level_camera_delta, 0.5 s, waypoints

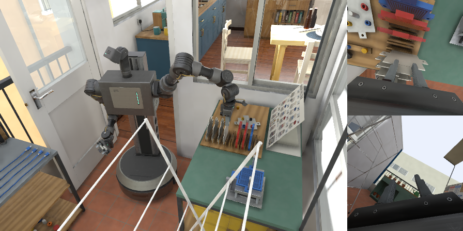R -574 1150 1208, 7 -56 -83, -61 -68 40, 50. L 264 906 1139, 1 100 -1, -37 0 -93, 35. Base. Camera 1862, -4 59 80, 100 6 0

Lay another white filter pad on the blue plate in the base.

R500500500 L457438347476500442465 B500500500
